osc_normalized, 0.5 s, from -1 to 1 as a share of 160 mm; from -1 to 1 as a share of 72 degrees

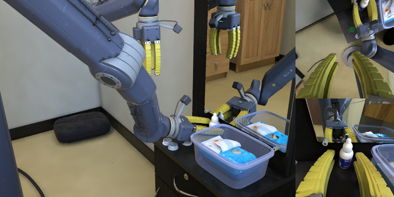R 696 2 32, 96 4 -28, 4 -100 0, 57. L 518 125 228, 0 0 -100, -7 -100 0, 42. Camera 199 -868 568, 27 88 -39, 95 -31 -3

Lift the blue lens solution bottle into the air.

[0.022, 0.004, -0.004, -0.005, 0.001, 0.004, 1.00, 0.000, 0.000, 0.000, 0.000, 0.000, 0.000, 0.24]
